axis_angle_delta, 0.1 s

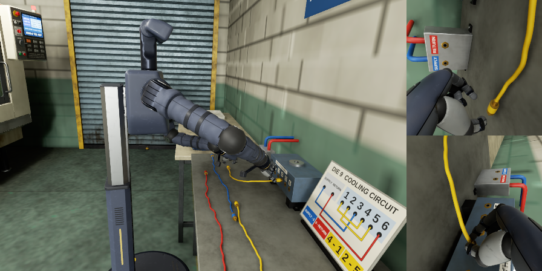R 622 -187 939, 66 -13 -74, 19 98 0, 0, tips 16 39 123, 17 57 125, 6 45 63, -10 43 56, -22 42 51. L 520 153 900, 16 67 -72, -97 23 -1, 20, tips 15 -23 124, 15 -71 126, 6 -44 74, -10 -40 66, -22 -39 60. Base. Camera -15 -1165 1459, 26 93 -27, 97 -26 3

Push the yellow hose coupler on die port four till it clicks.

right position: -0.2 -0.1 0.0; rotation: -0.26 -0.95 -0.17 0.3; thumb: 0.1 1.8 -0.8; index: 0.3 -1.7 -0.7; middle: 0.0 0.0 0.1; ring: 0.0 -0.1 0.1; little: 0.0 0.0 0.0
left position: 0.5 0.7 -1.7; rotation: 0.78 -0.09 0.62 2.4; gripper: 1.9; thumb: 0.0 0.0 0.0; index: 0.0 0.0 0.0; middle: 0.0 0.0 0.0; ring: 0.0 0.0 0.0; little: 0.0 0.0 0.0
base: 0.0 0.0 0.0
